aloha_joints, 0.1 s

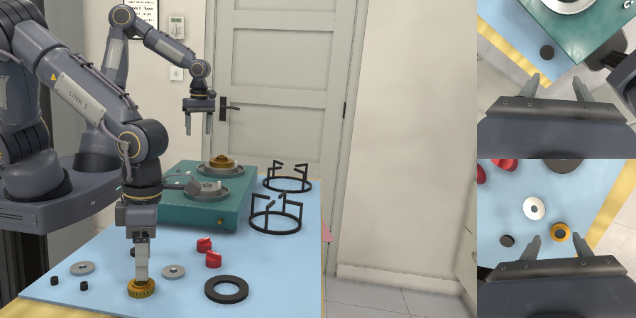R joints 27 34 6 84 -27 57 -30, 489 -416 920, 0 0 -100, 38 -93 0, 64. L joints -21 4 -34 112 -20 62 -52, 356 328 1029, 0 0 -100, -74 -67 0, 67. Torso joints 530. Base. Camera 763 -989 1274, -18 95 -24, 98 20 5
[-0.363, 0.065, -0.591, 1.958, -0.350, 1.076, -0.904, 0.61, 0.471, 0.594, 0.112, 1.471, -0.468, 0.996, -0.526, 0.59, 0.530, 0.000, 0.000, 0.000]

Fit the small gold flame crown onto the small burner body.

[-0.363, 0.064, -0.591, 1.958, -0.350, 1.076, -0.904, 0.61, 0.488, 0.606, 0.108, 1.456, -0.468, 0.989, -0.546, 0.59, 0.530, 0.000, 0.000, 0.000]
